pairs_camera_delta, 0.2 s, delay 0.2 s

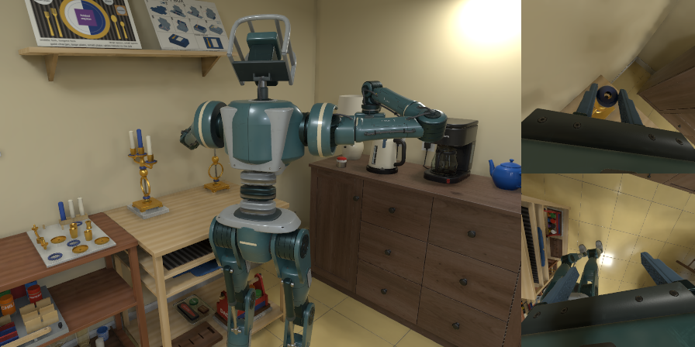R 422 -118 1380, 1 96 29, 93 10 -36, 110. L -273 -203 2061, 19 49 85, 97 6 -25, 37. Base. Camera 696, -2 -96 -28

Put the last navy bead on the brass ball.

R: position x=+0 y=+0 z=+0 | L: position x=+1 y=+12 z=+4 grip=-11 | base forward=+0 left=+0 turn_left=+0.0
